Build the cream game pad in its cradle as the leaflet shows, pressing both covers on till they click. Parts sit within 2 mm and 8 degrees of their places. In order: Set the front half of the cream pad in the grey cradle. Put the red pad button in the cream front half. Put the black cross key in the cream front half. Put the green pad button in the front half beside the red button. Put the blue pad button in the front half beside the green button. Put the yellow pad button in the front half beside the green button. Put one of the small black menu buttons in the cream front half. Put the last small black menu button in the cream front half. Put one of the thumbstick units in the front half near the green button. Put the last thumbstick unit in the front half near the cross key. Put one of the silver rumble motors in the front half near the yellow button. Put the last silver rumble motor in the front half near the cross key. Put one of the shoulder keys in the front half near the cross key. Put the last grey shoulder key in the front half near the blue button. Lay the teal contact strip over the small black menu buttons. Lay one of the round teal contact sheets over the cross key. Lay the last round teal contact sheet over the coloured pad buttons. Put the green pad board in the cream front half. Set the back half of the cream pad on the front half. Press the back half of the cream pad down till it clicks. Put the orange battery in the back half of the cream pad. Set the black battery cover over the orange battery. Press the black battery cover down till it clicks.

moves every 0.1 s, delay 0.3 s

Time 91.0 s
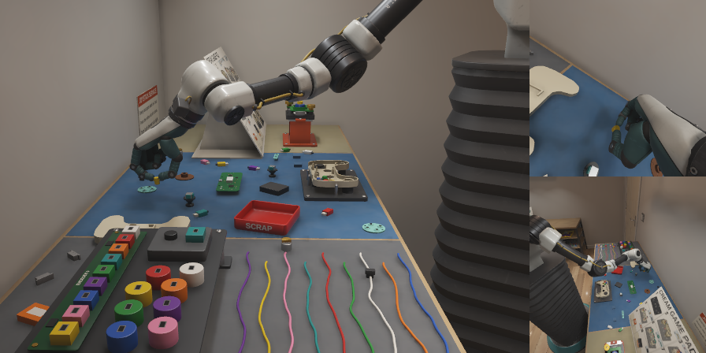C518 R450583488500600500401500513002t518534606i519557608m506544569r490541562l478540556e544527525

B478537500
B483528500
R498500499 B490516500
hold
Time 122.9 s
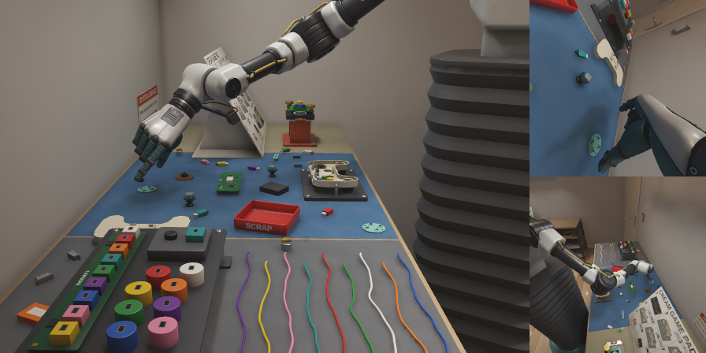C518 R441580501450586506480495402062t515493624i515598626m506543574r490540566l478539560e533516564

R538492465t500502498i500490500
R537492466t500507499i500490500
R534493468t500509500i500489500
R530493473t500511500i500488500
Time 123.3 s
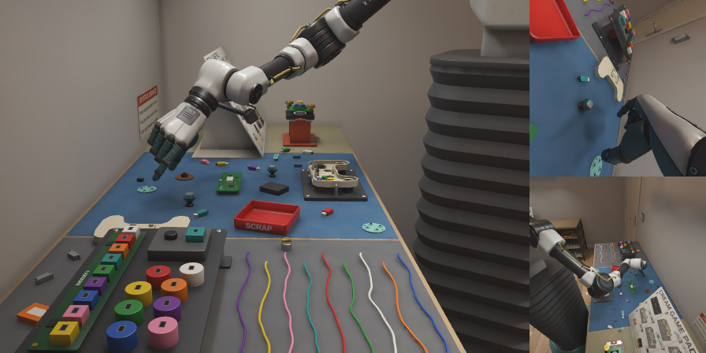C518 R451578493450586506480495402045t516504625i515585626m506543574r490540566l478539560e537519565

R525495477t500510500i500493500
R518495483t500509500i500494500
R513497488t500510500
R508497493t500504499i500492498
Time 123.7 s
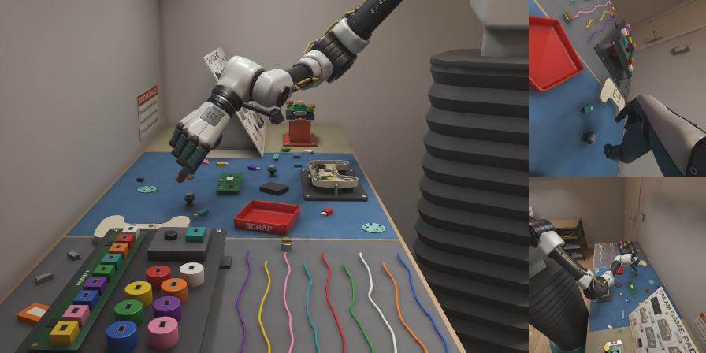C518 R465575479450586506480495402027t516515625i515570626m506543574r490540566l478539560e543527562

R505498496t500501500i500499500
R503498497t500506499i501495499
Rt501520495i503483494m500500497r500500498l501500498
Rt500502500i500501500m499500500r499500500l501500500
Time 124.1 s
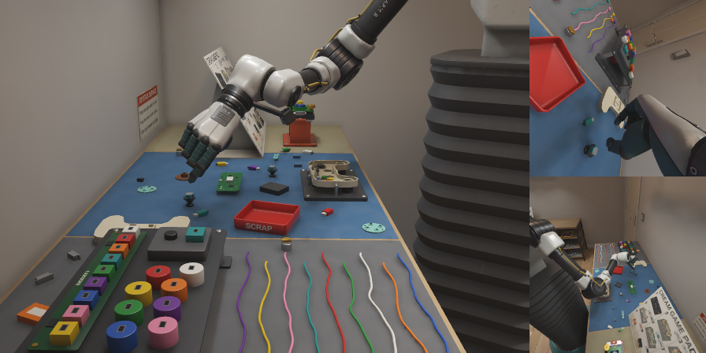C518 R469575475450586506480495402015t516524624i515563625m506543574r490540566l478539560e547531558

Rt499497501i498508501m500500501
Ri498512503r500500501
hold
hold
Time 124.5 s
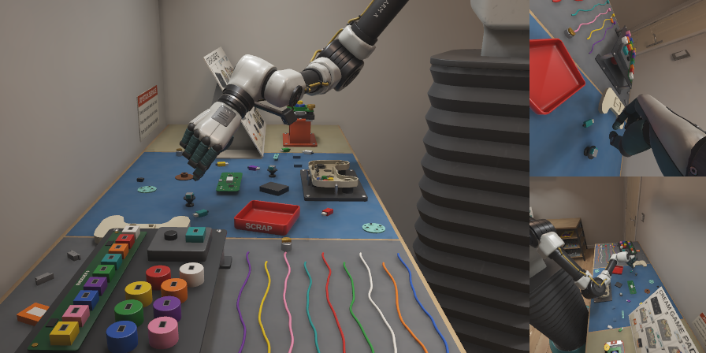C518 R470575475450586506480495402003t516533623i517557624m506543573r490540565l479539559e547532558

R500500500
hold
hold
hold
B502501502
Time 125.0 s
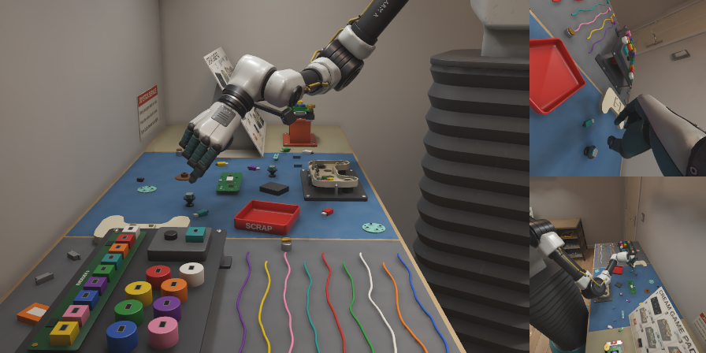C518 R470575475450586506480495402012t515527624i515565625m507544575r490540566l479539560e547532558

B509504513
R500499499 B521509529
B531514543
B536517549
B533516546
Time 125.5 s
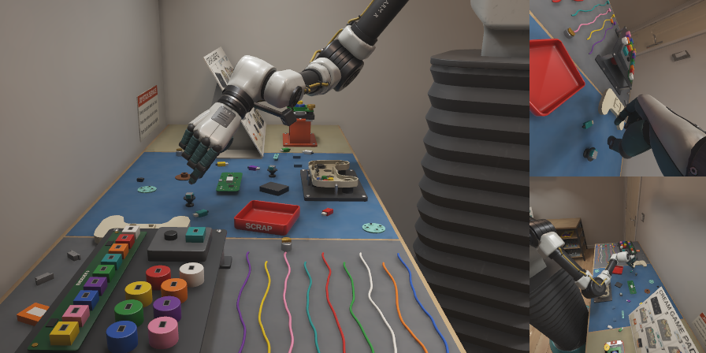C518 R470575474450586506480495402012t515527624i515565625m507544575r490540566l479539560e546532555

B524511534
B511505516
hold
hold
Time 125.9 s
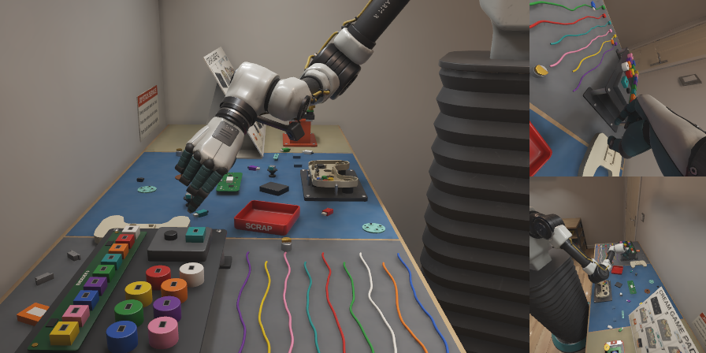C518 R474575435450586499494496400012t515527624i515565625m507544575r490540566l479539560e540532529

R501498502
hold
hold
hold
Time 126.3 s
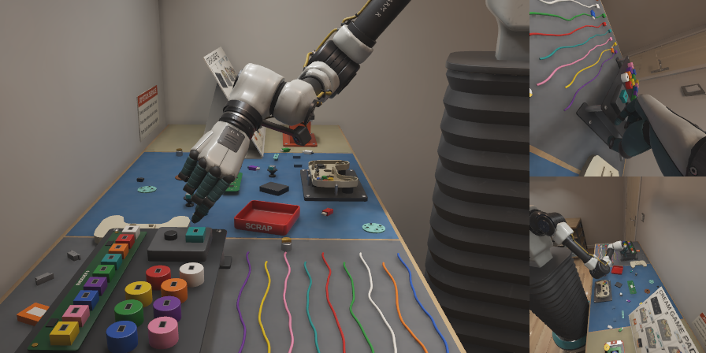C518 R476575430449586497497495400012t515527624i515565625m507544575r490540566l479539560e538531525

hold
hold
hold
R501498500
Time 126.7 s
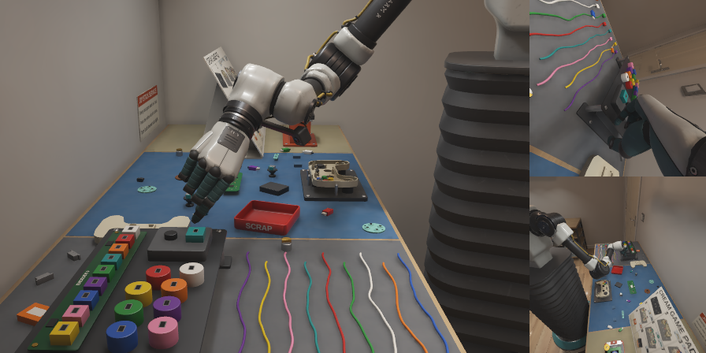C518 R476575429450586498497495400012t515527624i515565625m507544575r490540566l479539560e539532524

Re497501501
R501497499e495502503
Re492504505
Re490505506
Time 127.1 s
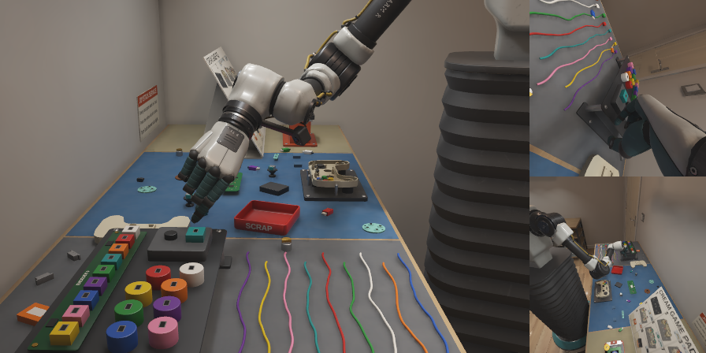C518 R476575430450586498497495400012t515527624i515565625m507544575r490540566l479539560e539532524

Re488507506
Re485507507
R501497499e483506508
Re482504508
